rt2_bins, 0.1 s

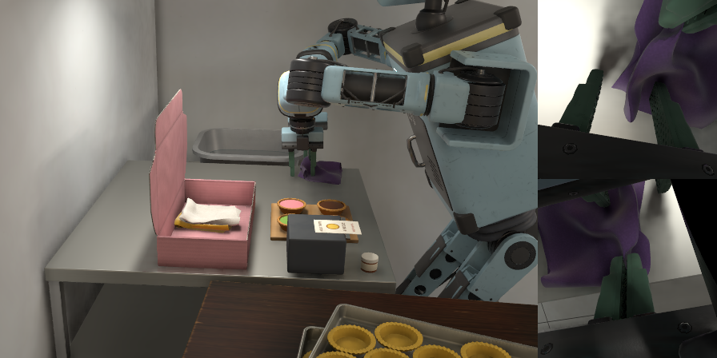R 354 -199 43, -5 33 -94, 100 -2 -6, 2. L 371 -128 20, -6 -4 -100, -100 2 6, 45. Base. Camera 458 1451 580, 0 -94 -35, -100 -1 3

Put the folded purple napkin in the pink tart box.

0 128 128 128 128 128 128 243 128 128 126 128 128 128 152 128 128 128
